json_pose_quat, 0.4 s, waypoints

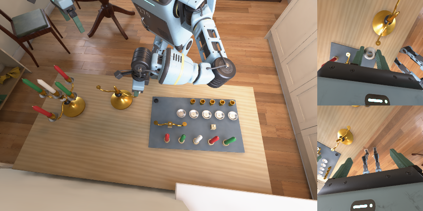R 490 -93 405, 0 0 -100, 0 -100 0, 110. L 482 273 227, 19 -17 -97, -72 -70 -1, 35. Base. Camera 659 614 837, -29 -31 -91, -69 72 -3
{"right": {"position": [0.490, -0.093, 0.405], "rotation": [0.001, -1.000, 0.000, -0.001], "gripper": 0.110}, "left": {"position": [0.482, 0.273, 0.227], "rotation": [0.043, 0.914, -0.386, 0.120], "gripper": 0.035}, "base": [0.000, 0.000, 0.000]}

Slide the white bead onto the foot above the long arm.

{"right": {"position": [0.490, -0.093, 0.404]}, "left": {"position": [0.536, 0.121, 0.212], "rotation": [0.055, 0.882, -0.451, 0.120], "gripper": 0.030}}
